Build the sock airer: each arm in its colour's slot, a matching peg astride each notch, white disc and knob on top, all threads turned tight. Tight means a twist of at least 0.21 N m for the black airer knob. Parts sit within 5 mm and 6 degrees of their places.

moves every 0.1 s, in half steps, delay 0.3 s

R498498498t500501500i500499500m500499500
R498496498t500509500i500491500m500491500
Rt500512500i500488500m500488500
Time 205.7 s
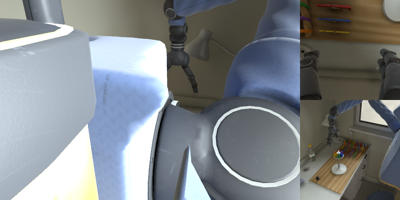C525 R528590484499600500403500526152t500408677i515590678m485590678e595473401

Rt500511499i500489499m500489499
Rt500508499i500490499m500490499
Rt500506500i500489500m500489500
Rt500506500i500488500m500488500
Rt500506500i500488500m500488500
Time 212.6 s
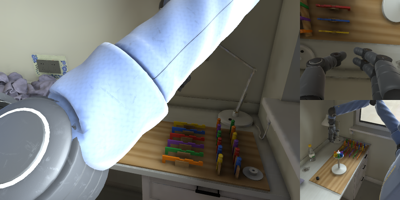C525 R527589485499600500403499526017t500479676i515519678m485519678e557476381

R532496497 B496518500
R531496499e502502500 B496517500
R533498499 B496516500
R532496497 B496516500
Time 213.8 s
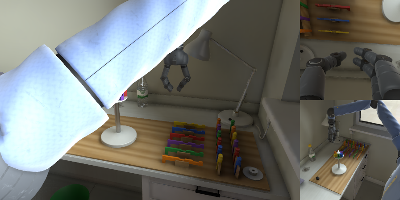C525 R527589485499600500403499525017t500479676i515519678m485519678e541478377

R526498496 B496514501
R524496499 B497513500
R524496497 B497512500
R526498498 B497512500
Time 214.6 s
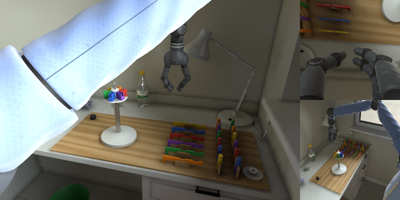C525 R527589485499600500403499525017t500479676i515519678m485519678e532479376

R518496498 B498510500
R516498498 B498510500
R514496499 B498509501
R514494499 B498508501
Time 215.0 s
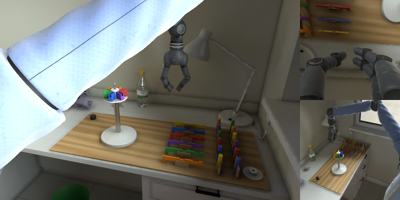C525 R527589485499600500403499525017t500479676i515519678m485519678e528480376

R514496497 B498508500
R514498497 B498507500
R512496497 B498506500
R510496498 B498506500
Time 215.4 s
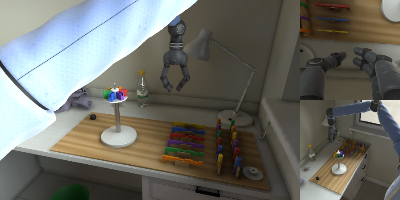C525 R526589486499600500403499525017t500479676i515519678m485519678e524480377

R510496498e494500510 B499506500
R506496499e492500512 B499505500
R504496501e496504511 B499504500
R505498497e500508508 B499504500
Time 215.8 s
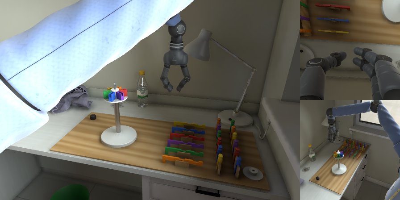C525 R527589485499600500403499525017t500479676i515519678m485519678e522481376

R505496497e500508508 B499504500
R503496497e500510508
B500502500
hold
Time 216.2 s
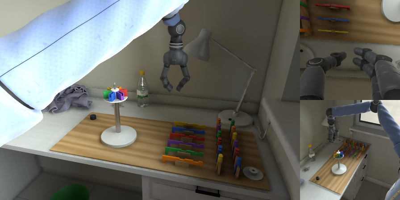C525 R526589486499600500403499525017t500479676i515519678m485519678e519480377

R500498498
hold
hold
hold
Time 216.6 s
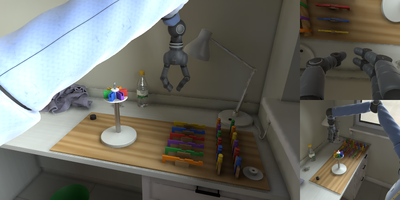C525 R526589486499600500403499525017t500479676i515519678m485519678e518480376

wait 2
R498498498
Re502504508
hold
Re502498510
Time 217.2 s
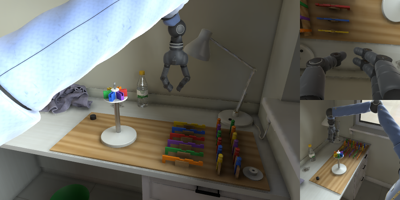C525 R527589486499600500403499525017t500479676i515519678m485519678e518480376

Re504498509
Re504496509
Re504496509
Re506494509
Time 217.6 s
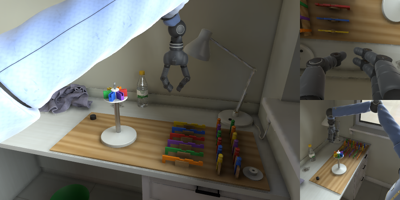C525 R527590486499600500403499525017t500479676i515519678m485519678e519479377

Re507494511
Re507494511
Re507492511
Re507488511
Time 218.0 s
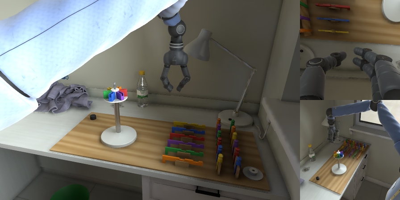C525 R527589486499600500403499525017t500479676i515519678m485519678e520476377

Re507488511
Re507488513
R498498498e507488513
Re505486513
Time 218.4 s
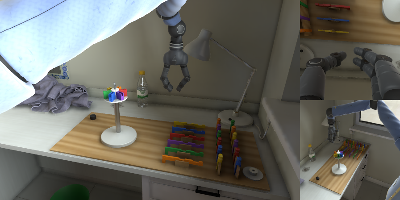C525 R527589486499600500403499525017t500479676i515519678m485519678e521472378

Re505488513
Re505488513
Re505488513
Re505488513
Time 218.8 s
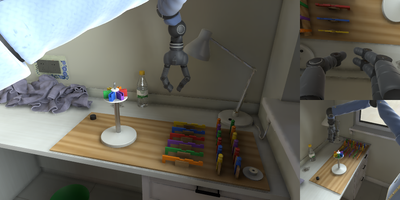C525 R527590486499600500403499525017t500479676i515519678m485519678e522468380

Re505486513
Re503486514
R497498497e503488514
Re503488514
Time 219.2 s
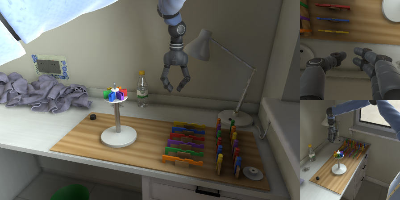C525 R527590486499600500403499525017t500479676i515519678m485519678e524464381

Re503488514
Re501488514
Re501490514
Re501490514
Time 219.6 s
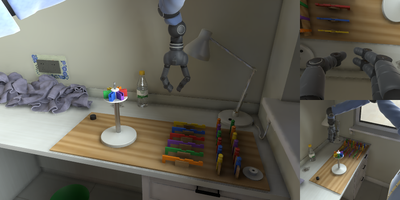C525 R527590486499600500403499525017t500479676i515519678m485519678e525460383

Re501488514
Re499488515
Re499490515
R498494498e499490515
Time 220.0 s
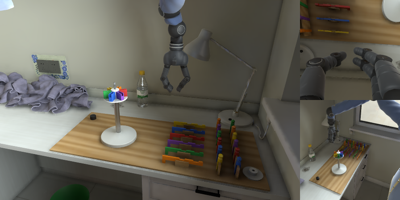C525 R527590486499600500403499525017t500479676i515519678m485519678e525455385

Re499490515
Re498490517
Re497492515
Re497496513
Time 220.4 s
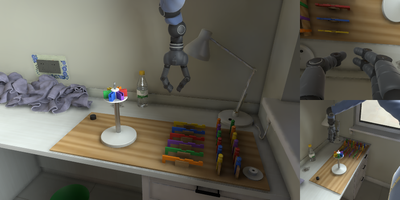C525 R527590486499600500403499525017t500479676i515519678m485519678e525451386

Re496498511
Re496498511
R497494497e496500511
Re498502511
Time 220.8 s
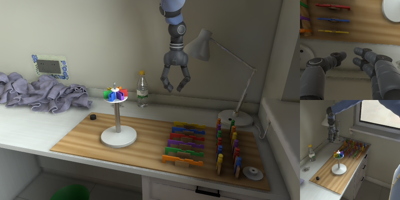C525 R527590486499600500403499525017t500479676i515519678m485519678e525448388

hold
Re496502509
R498496498
Re496504509
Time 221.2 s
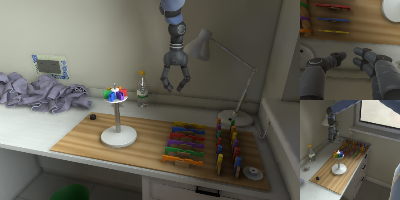C525 R527590485499600500403499525017t500479676i515519678m485519678e525446389

hold
hold
hold
hold
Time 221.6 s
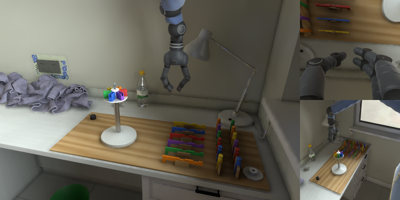C525 R527589486499600500403499525017t500479676i515519678m485519678e525445390

R501486479500494500500e514508482
R506480456500486500500e535512455
R515492421500470500500e557528426
R520510397500452500500e567546407
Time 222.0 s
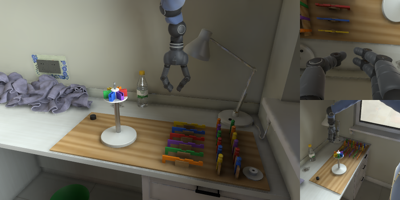C525 R527589485499600500403499525017t500479676i515519678m485519678e526445388

R524528388500438500500e569562396
R521534393500430500500e560566400
R520536397500426500500e550564405
R519534401498424500500e541560411
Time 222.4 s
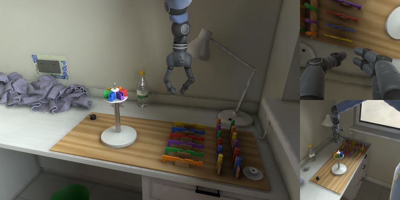C525 R530589471499600500400499504017t500479676i515519678m485519678e537449374

R520534405500424500500e532544417
R519538403500424500500e527528420
R518542400500426500500e524534417
R520546397500428498500e522536415
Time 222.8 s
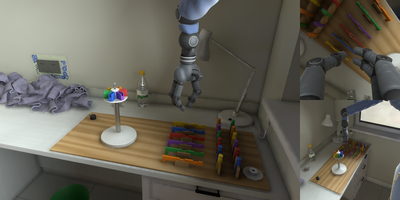C525 R535597450499600501412500452017t500479676i515519678m485519678e548461352

R520552399500436500500e518540418
R517554412500448500500e511538432
R512552436500468500500e507534457
R506542464500486500500
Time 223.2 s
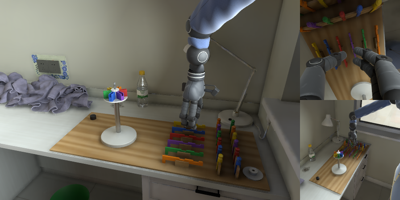C525 R540607426500600501455501411017t500479676i515519678m485519678e554469328

R500522484
R499504494
hold
hold
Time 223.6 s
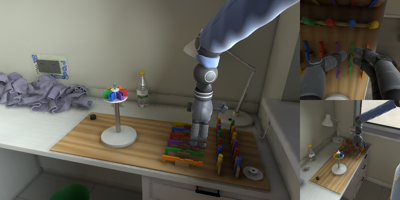C525 R543618415499600501474501403017t500479676i515519678m485519678e555474322

hold
hold
R498494500
hold
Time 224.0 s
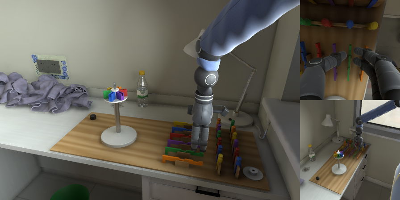C525 R543619414499600501474500404017t500479676i515519678m485519678e555474322

hold
hold
R494510501
R495524503
R495534503
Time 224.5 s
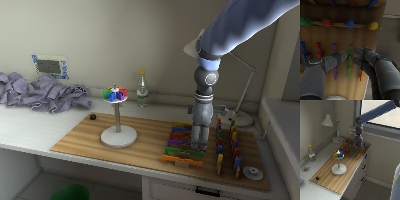C525 R543618414499600501474500404017t500479676i515519678m485519678e555474322

R496534499
R497532497
R498524498
R498512498
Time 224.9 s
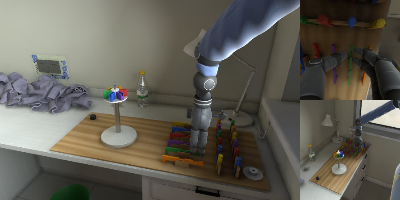C525 R542624415499600500474500404017t500479676i515519678m485519678e555476325

hold
hold
Rt500503500i500496500m500496500
Rt500504500i500495500m500495500
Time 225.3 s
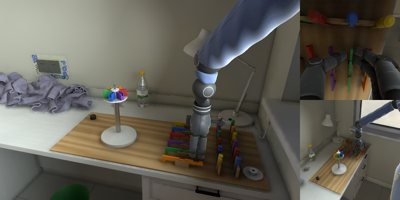C525 R542629415499600500474500404017t500479676i515519678m485519678e554478327

Rt500504500i500495500m500495500
Rt500504500i500495500m500495500
Rt500504500i500498500m500501500
Rt500504501i500501500m500501500
Rt500504501i500501500
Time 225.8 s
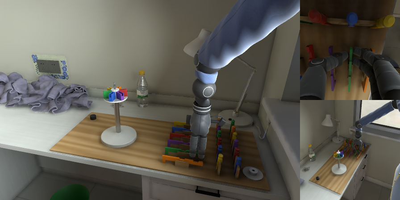C525 R542629415499600501474500404009t500483676i515514678m485515678e554478327

Rt500505500
Rt500505497i500494498m500495498
Rt500515492i500485494m500485494
Rt500524486i500477490m500477490
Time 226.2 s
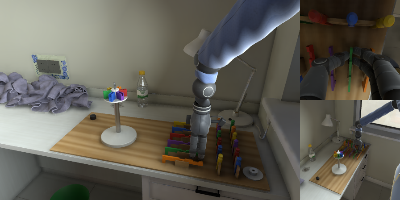C525 R542629415499600501474500404005t500488677i515515679m485516679e554478327

Rt500526484i500476488m500477489
Rt500526485i500476489
Rt500526485
Rm500477489
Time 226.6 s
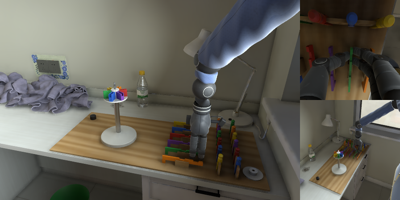C525 R542629415499600501474500404000t500490676i515513678m485513678e554478327

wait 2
R498472498
R494446499
R480420502500508500500e504474481
R461408507500520500500e502474491
R438406514500532500500e502476498
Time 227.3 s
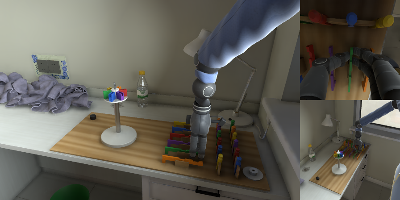C525 R542627415499600501474500404000t500491675i515513678m485513678e555478326

R418412518500544502500e502480510
R408418521500552502500
R405420524500558502500
R401424522498564502500
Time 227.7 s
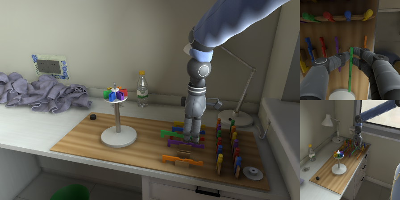C525 R533608417500600502458502409000t500491675i515513678m485513678e555471322

R401426522498568502500
R404426522500568502500e490478547
R408428521501568504500e490472545
R408428521501570504500
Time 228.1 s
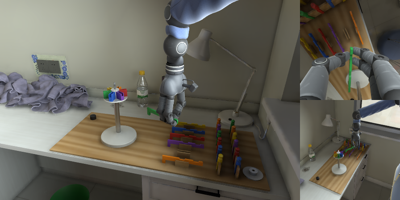C525 R516593421500600503427502431000t500491675i515513678m485513678e555469326

R408432519499572504500
R406430521501574504500
R406432521501574504500e481472560
R406434521501570504500e474448565
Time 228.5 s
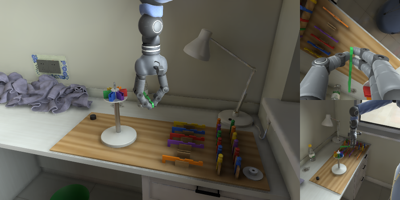C525 R497578426500600504403501475000t500491675i515513678m485513678e553463336

R406434521499570504500e468430569
R406438521499568506500e464424566
R408442521501564506500e466444559
R406454519501560504500e458444567
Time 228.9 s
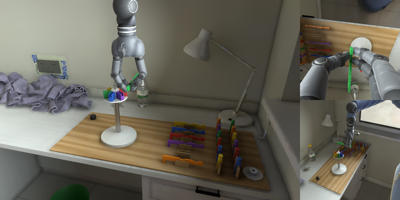C525 R478565430500600505404498528000t500491675i515513678m485513678e548456349

R399472523501560504500e442422579
R389492527499560504500e432432591
R387516526499556504500e435478595
R392540522501550504500e443518593
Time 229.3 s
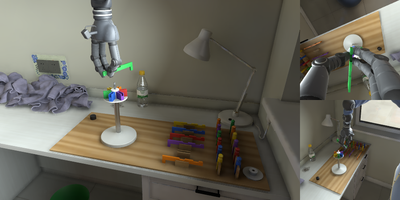C525 R458553435499600505427496569000t500491675i515513678m485513678e540441365

R410556520503542503500e453538580
R435558513501530504500e465544561
R464554504501516504500e483544535
R485538499503506503500
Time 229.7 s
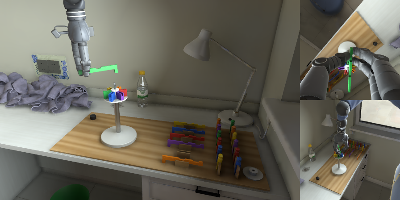C525 R433558441500600505464495593000t500491675i515513678m485513678e521434391

R495518497502502502500t500525486i500476488
hold
hold
hold
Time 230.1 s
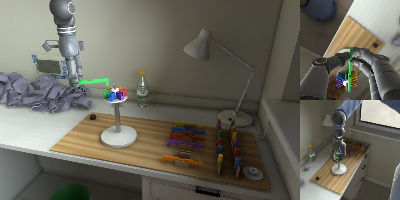C525 R427568442498600506475494597000t500491675i515512678m485513678e518440397

hold
R498500498
hold
hold
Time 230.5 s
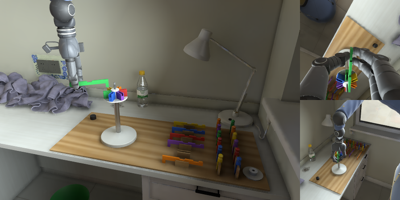C525 R426568443498600506475494597000t500491675i515512678m485513678e518440397

hold
R496498493
R497500488
R498504490
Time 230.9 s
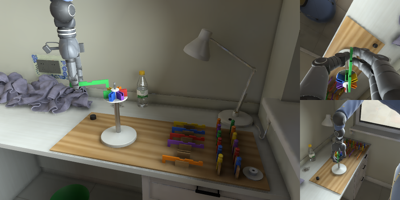C525 R426569443498600506475494597000t500491675i515512678m485513678e518441397

R497508495
R498510498
R498510498
R498512498
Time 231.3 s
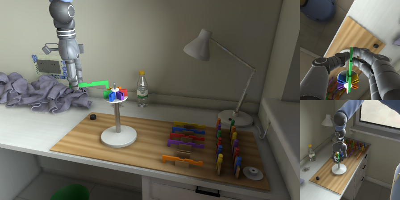C525 R426570441498600506475494597000t500491675i515512678m485513678e519441396

R498512498
R500512498
R502512500
R502514500500502502500
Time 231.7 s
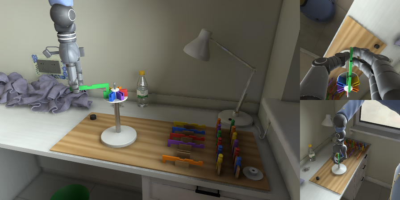C525 R427573441498600506475494597000t500491675i515512678m485513678e519444397

R500516500
R500514498498500502500
R500512498e509508494
R500510498500500502500
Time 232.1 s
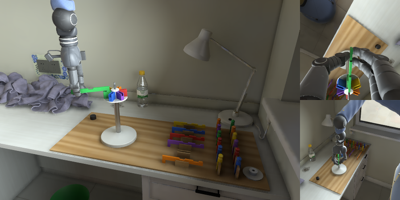C525 R427576441497600506476494597000t500491675i515512678m485513678e519446397

R500508498
R500504498
hold
hold
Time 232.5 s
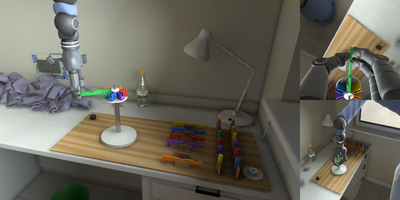C525 R427579441496600506476494597000t500491675i515512678m485513677e520448397

R498498498
hold
hold
hold
hold
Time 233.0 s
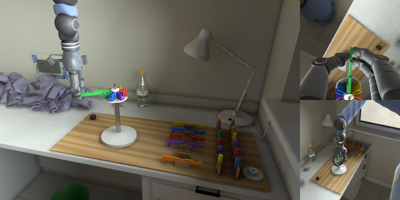C525 R427579441496600506476493597000t500491675i515512678m485513677e520449397

hold
hold
hold
Rt500524487i500475488
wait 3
Rt500520490i500480491m500481492
Rt500508497i500492497m500493497
Rt500499500i500501500m500501500
Rt500498500i500502500m500502500
Rt500497500i500503500m500503500
Rt500497500i500503500m500503500
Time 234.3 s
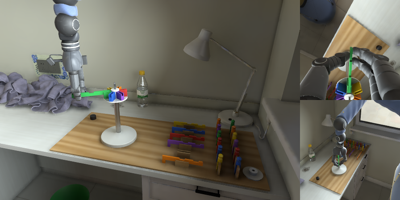C525 R427579441496600506476493597000t500490676i515513678m485513678e520449397

Rt500493500i500505500m500505500
Ri500503500m500502500
Rt500495500
hold
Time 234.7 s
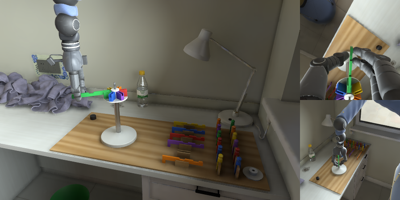C525 R427579441496600506476493597009t500486676i515517678m485517678e520449397

R498494498
R498476498
R502454500500498500500
R530436506500488500500
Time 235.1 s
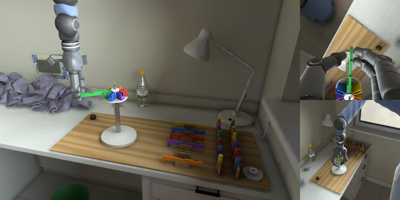C525 R427579441496600506476494597017t500480676i515519678m485519678e520449397

R564430510500476498500e539458438
R591440514500466498500e548466423
R605456519499458496500e548474423
R613470520501450496500e543488427
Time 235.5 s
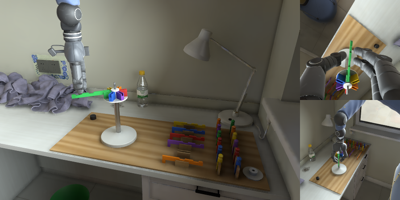C525 R432570442496600506470493595017t500480676i515519678m485519678e523444392

R616476523501442496500e539488430
R617486521501438494500
R615492521501434494500
R615504519501432494500
